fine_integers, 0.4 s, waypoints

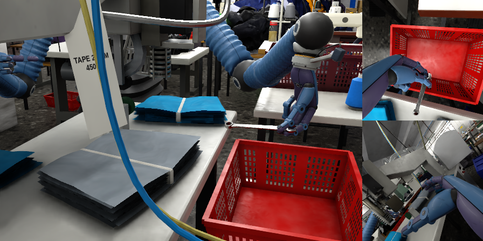R 642 4 391, -15 99 4, 98 15 10, 116, tips 15 -27 139, 23 111 142, 6 111 142, -11 111 137. L 666 730 274, 58 -46 -67, 53 -41 74, 1, tips 15 -35 144, 24 -52 142, 5 -50 143, -9 -36 58. Camera 1512 731 563, -91 -27 -32, -28 96 0
64151,420,39081,-10130,-13110,-11920,11620,1502,-2702,13872,2305,11069,14224,606,11094,14215,-1056,11149,13747,66645,73003,27418,21139,10230,4525,58,1526,-3519,14365,2384,-5181,14198,543,-4974,14251,-910,-3605,5783

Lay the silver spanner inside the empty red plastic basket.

64089,371,39220,-10112,-13118,-11939,11620,1502,-2701,13872,2305,11069,14224,606,11094,14215,-1056,11148,13747,66294,78636,22231,23298,9454,1768,0,1852,-5640,14062,2158,-4181,13781,513,-3811,13589,-909,-3613,5785
